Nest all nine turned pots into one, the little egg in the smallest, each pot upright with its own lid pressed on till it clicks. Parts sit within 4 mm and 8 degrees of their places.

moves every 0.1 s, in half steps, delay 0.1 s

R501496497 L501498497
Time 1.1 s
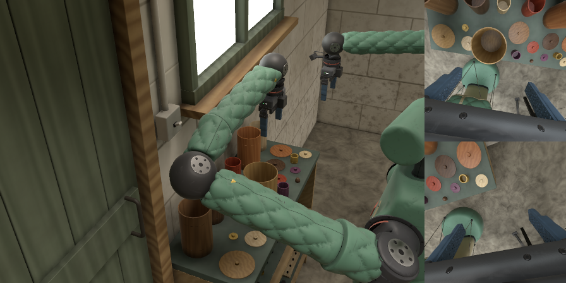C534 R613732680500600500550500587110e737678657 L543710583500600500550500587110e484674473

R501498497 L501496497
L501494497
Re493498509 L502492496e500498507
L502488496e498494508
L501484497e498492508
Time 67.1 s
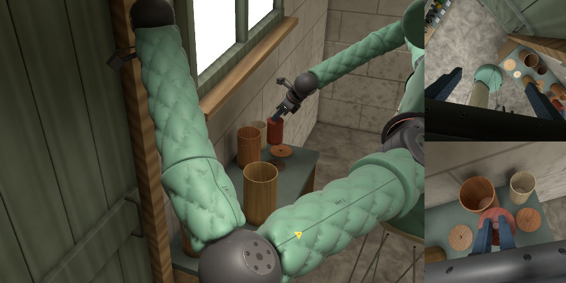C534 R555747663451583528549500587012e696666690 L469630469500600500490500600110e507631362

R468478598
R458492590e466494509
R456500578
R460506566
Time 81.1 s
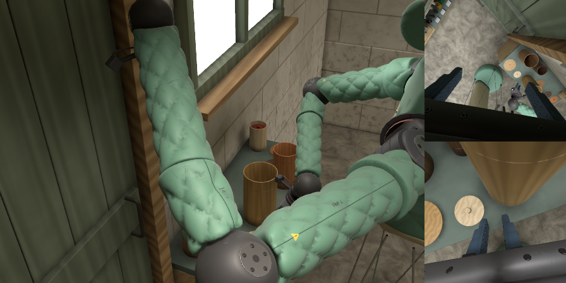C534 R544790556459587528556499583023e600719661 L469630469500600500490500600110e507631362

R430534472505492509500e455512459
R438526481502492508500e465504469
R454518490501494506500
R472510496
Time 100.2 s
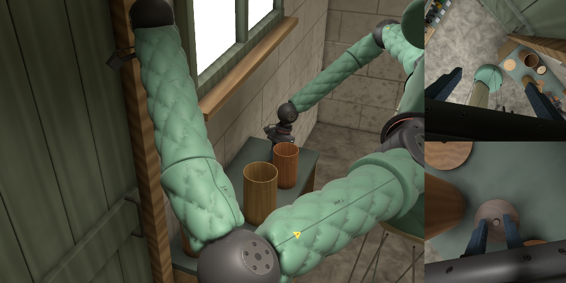C534 R557799657476595480436500577027e672675693 L469630469500600500490500600110e507631362

R505518501
R504522500
R503516501
R503506501
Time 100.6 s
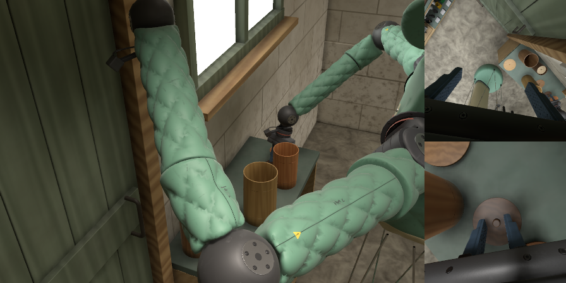C534 R558803657476595480436500577030e671676693 L469630469500600500490500600110e507631362

hold
hold
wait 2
R502498499500500500469
hold
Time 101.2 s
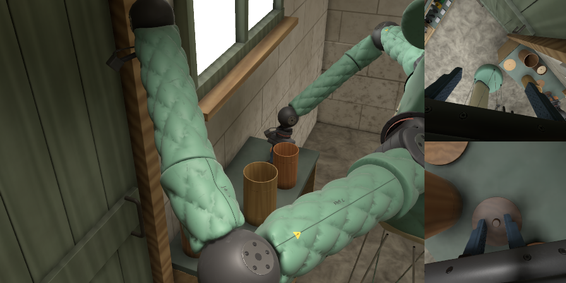C534 R558803657476595480436500577030e671677693 L469630469500600500490500600110e507631362

hold
hold
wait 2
R500496500
R500482500
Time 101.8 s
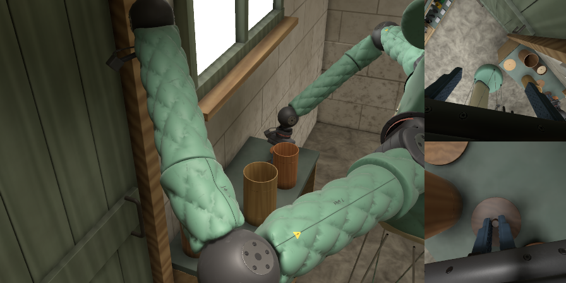C534 R558803657476595480436500577012e671677693 L469630469500600500490500600110e507631362

R497464502
R483442510500504500500e498478504
R468426512500508500500e486476504
R453422503500512500500e474478504
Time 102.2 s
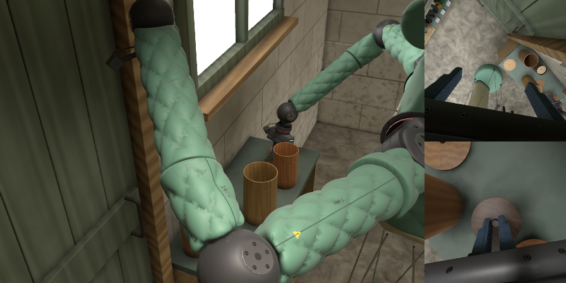C534 R556797658476595480437500577012e672674693 L469630469500600500490500600110e507631362

R441426487500516500500
R435434462500520500500
R434438440500524500500
R438446423500526500500e426494500
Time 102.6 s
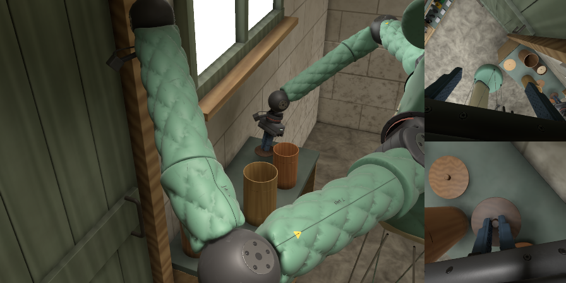C534 R544782656474595483446500584012e667670694 L469630469500600500490500600110e507631362

R441454417500528500500
R441460414500528500500
R442466411500530500500
R443468408501532502500e400512485
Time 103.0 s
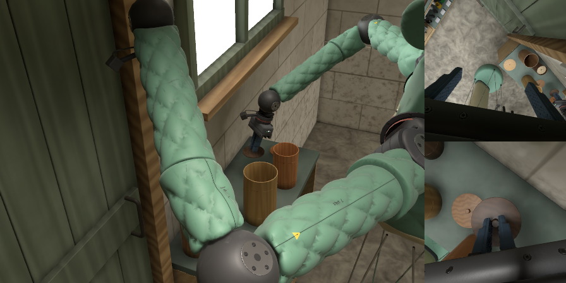C534 R531772639471595489464500593012e653669694 L469630469500600500490500600110e507632362

R442468407501532502500e393510480
R444468410500530500500e395514477
R443470408498530501500e395518472
R444470410498530501500e392512467
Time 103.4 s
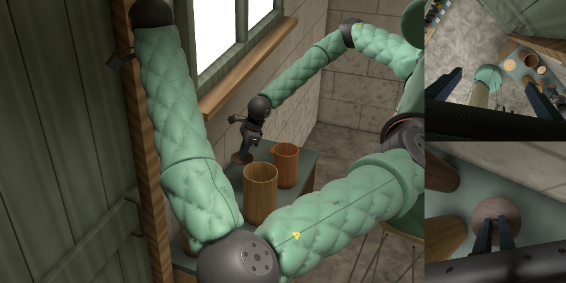C534 R518766620469595496486500599012e633672690 L469630469500600500490500600110e507631362

R443472408500530500500
R443480413500530500500
R439490410500532500500e387528447
R441502417501530502500e390530440
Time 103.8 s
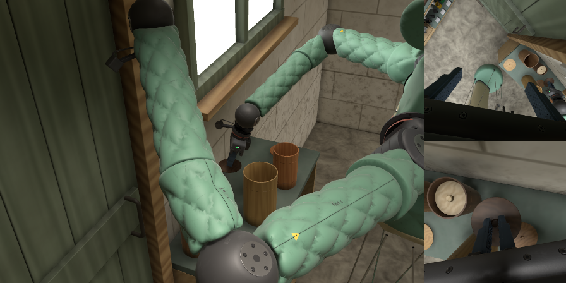C534 R506761601469595502508500600012e611674683 L469630469500600500490500600110e507631362

R443508424501528502500e398530438
R453514442500524500500e419526446
R464512456498518501500
R478510471499510503500
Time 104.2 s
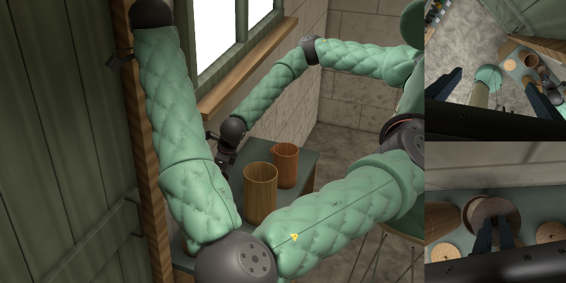C534 R493763585471595509528499596012e591680672 L469630469500600500490500600110e507631362

R487506482501506502500
hold
R499498498500502500500
hold
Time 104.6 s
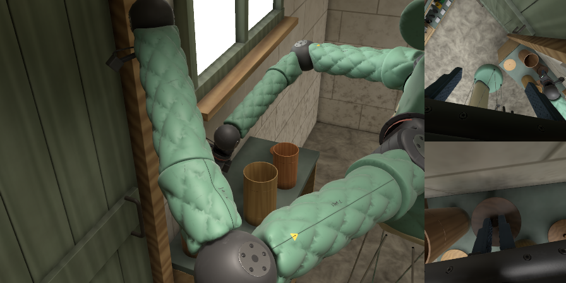C534 R489765581471595511534499594012e586682667 L469630469500600500490500600110e507631362

hold
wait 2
R504496502
R505496504
hold
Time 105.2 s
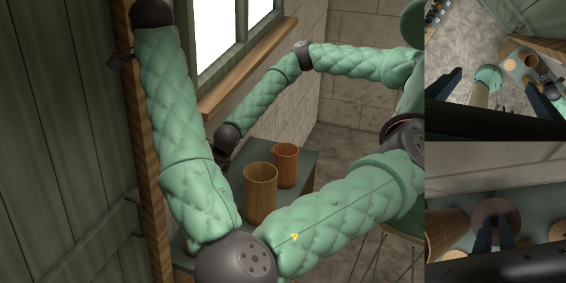C534 R489765581471595511534500594012e586682667 L469630469500600500490500600110e507631362

hold
hold
R503504498
R503510498
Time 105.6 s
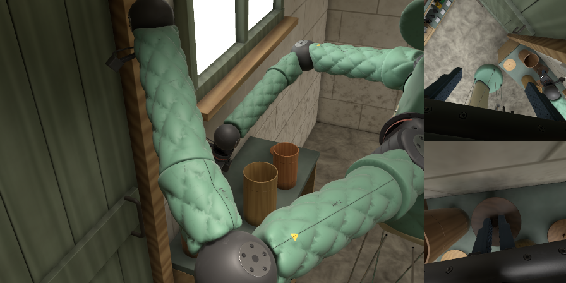C534 R489765581471595511534500594012e586682668 L469630469500600500490500600110e507631362

R504514500
R503512501
R503512501
R504512500
